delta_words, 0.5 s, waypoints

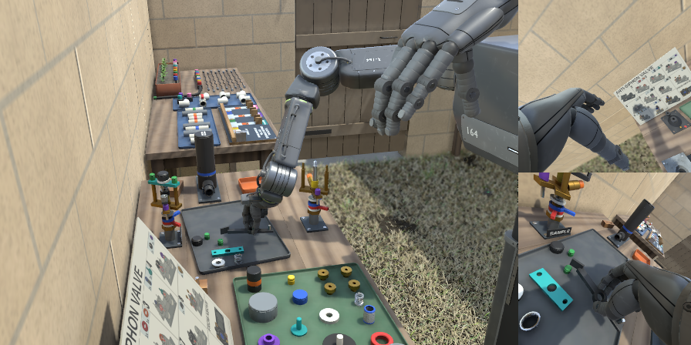R -35 622 1052, -11 99 -4, -38 0 93, 17, tips 13 25 104, 20 56 105, 6 55 105, -8 34 49, -18 33 44. L 154 133 428, 0 100 0, 96 0 29, 81, tips 13 10 103, 18 -89 104, 3 -90 105, -11 -90 102, -24 -88 86. Base. Camera 1522, -1 40 91, 100 3 0

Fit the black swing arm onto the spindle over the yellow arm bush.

R right 33 up 37 away 18 tipnear 1 ccw 41 close 15t501513496i499493498m500495498r500501498l500502498 L away 1 B500500500
